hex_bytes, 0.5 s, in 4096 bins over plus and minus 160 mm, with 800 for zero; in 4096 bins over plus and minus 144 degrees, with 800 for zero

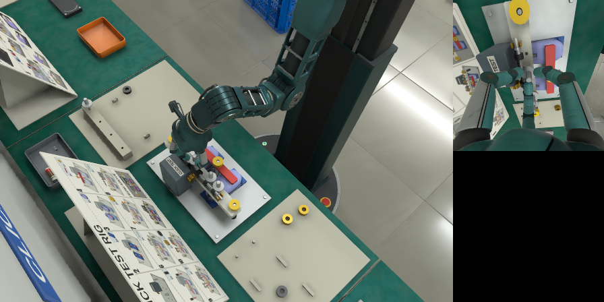R -57 934 528, 0 100 1, 100 -1 6, 21, tips 0 -19 152, 17 10 152, -16 9 152. Base. Camera 1051, 3 86 50, 100 -3 0

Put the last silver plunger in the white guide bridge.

9B95A166F80080181BDB2800800800800800800800800800800800800
